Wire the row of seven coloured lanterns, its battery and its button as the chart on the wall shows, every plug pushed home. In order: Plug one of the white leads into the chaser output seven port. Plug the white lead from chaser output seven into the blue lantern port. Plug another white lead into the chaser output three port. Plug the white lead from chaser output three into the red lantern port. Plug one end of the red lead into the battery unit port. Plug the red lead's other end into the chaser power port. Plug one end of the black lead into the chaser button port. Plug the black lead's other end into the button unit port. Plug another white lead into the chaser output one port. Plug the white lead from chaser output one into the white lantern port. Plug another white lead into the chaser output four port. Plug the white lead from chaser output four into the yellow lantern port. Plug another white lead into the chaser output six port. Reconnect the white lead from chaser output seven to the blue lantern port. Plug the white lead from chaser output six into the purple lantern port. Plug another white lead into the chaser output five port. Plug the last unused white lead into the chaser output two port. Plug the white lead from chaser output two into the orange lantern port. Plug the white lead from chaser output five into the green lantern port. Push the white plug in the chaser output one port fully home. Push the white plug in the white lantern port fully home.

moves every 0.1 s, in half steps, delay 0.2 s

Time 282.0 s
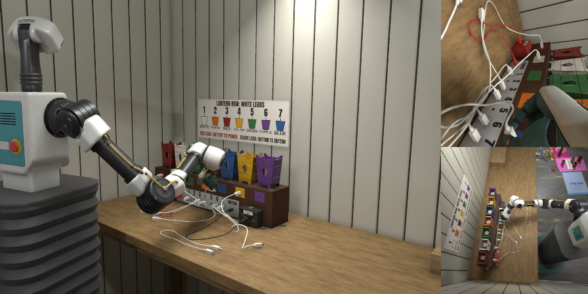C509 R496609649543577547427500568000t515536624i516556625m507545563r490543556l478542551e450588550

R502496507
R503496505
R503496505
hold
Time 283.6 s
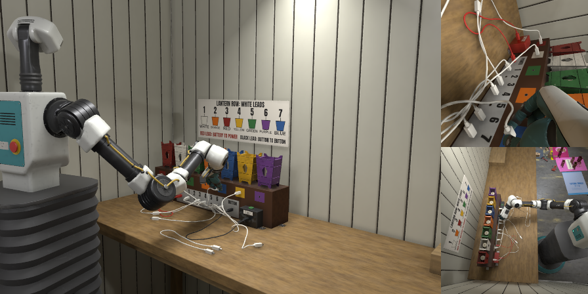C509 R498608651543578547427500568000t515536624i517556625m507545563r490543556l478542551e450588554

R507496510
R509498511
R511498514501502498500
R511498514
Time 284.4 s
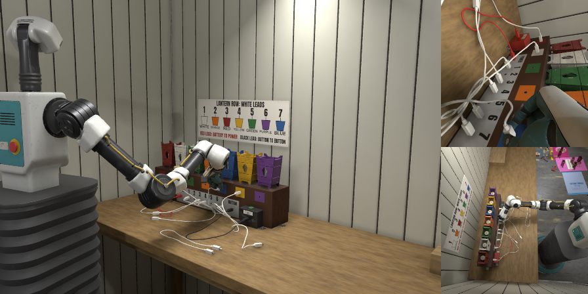C509 R500609653543578546427500568000t517536624i517557626m507545563r490543556l478542551e450587557

R501496502t500512496i501487495
R498496499500500500500t500499500i500499500
R498496499t500498500i500502500
R498496499t500496500i500504500
R497494497t500493500i500507499m500500502r500499502l500499501
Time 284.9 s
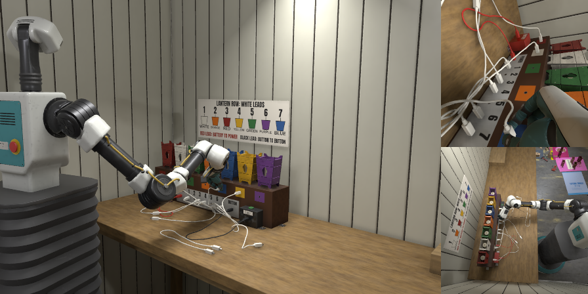C509 R500608653543578546427500568002t517535624i517558626m507545563r490543556l478542551e450587556

R492488493t499495500i499507499m500497504r500497503l501497503
R482474484i499504500m500499506r500498506l500498505
R474462474500504500500t499499500i499501500m500500506r500499504l500499503
R475456466496516505500i499499500m500500506r500500503l500500502
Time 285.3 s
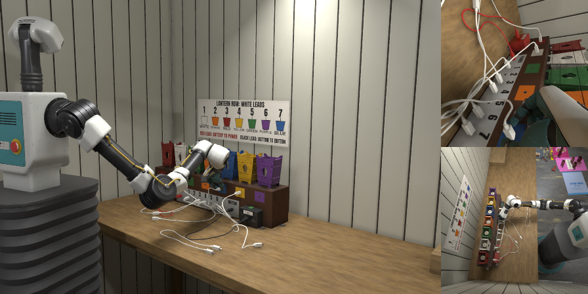C509 R499607652543578546427500568011t516529624i516566625m507543566r490540559l479539553e451587553

R480456461495530511500m500500502r500500502l501500502
R488460461494544515500m500500502r500500502
R495462461491552516500t499500500m499500502r500500502l500500502
R497464462491554518500r500500502l500500502
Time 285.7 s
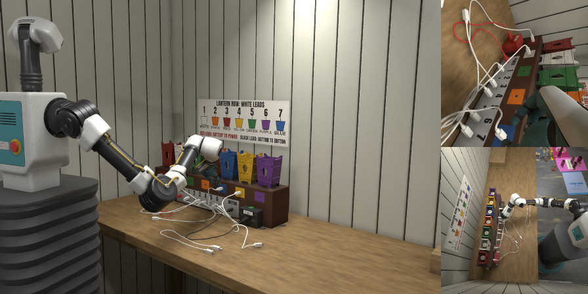C509 R495598644546581537439498579011t516528624i515566625m507543571r490540563l479539557e452586544

R499468462491556518500m500501502r500500502
R504472464495556517500l500500501
R512478466500556515500
R520488466507556510500
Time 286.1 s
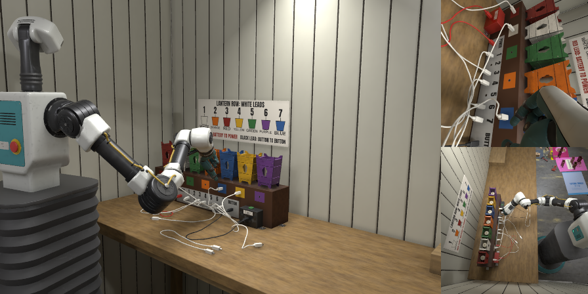C509 R495592634544589512477498597011t515528624i515566625m506543574r490540565l479539559e453585541

R528496467513558506500
R533500466515558504500
R531500465517556505500
R532500463520556504500
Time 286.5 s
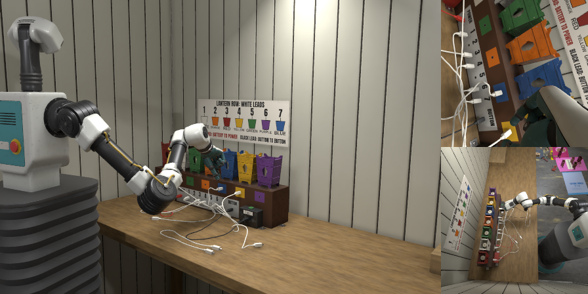C509 R500591626539592500520491598012t515528624i515565625m507544574r490540566l478539559e452585537

R532502463520554504500
R530504461520554504500
R531506459522556504500
R531508457522554502500
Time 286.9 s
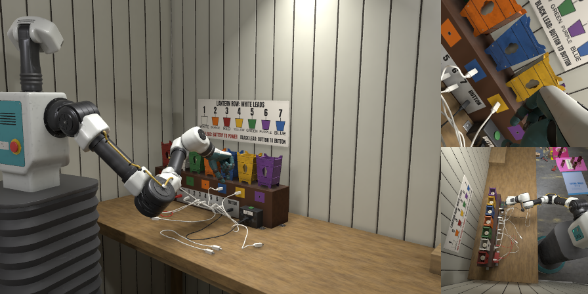C509 R508592618535594498558479579012t515528624i515565625m507544574r490540566l478539559e452584530

R529512456524554503500
R526516453526554503500
R524518453527554502500
R523522450527552502500
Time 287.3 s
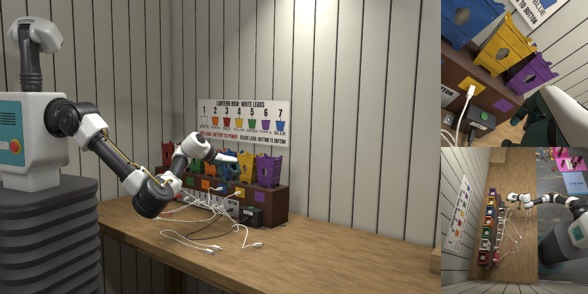C509 R515594608532595502585470544012t515528624i515565625m507544574r490540566l478539559e452583524

R518526451529550500500
R517532449531550501500
R515536448531550501500
R514540446534550499500
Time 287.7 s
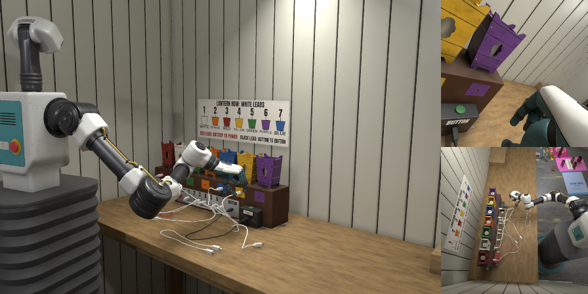C509 R520600597533594510594467501012t515528624i515565625m507544574r490540566l478539559e451581518

R512544445534550499500
R512546445534548499500
R509548446536548498500
R508552444537548496500
